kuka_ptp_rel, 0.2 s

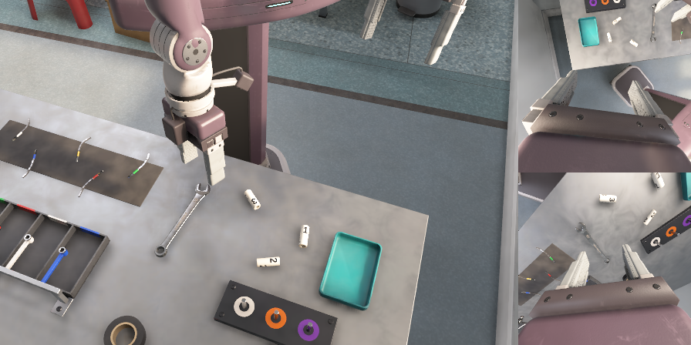R joints -16 22 32 117 80 -3 -5, 372 -113 145, 16 0 -99, 85 50 14, 62. L joints 21 -4 15 137 50 31 64, 342 204 314, 31 -30 -90, -77 -63 -5, 94. Torso joints 794. Camera 822 -120 738, -57 13 -81, 22 97 0

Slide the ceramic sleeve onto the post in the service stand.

R: PTP_REL {A1 -9.09, A2 2.21, A3 2.98, A4 -3.26, A5 -4.99, A6 -8.69, A7 -2.05}
R: GRIP(50.7)
L: PTP_REL {A1 -0.03, A2 -0.05, A3 0.00, A4 0.04, A5 0.01, A6 -0.02, A7 0.01}
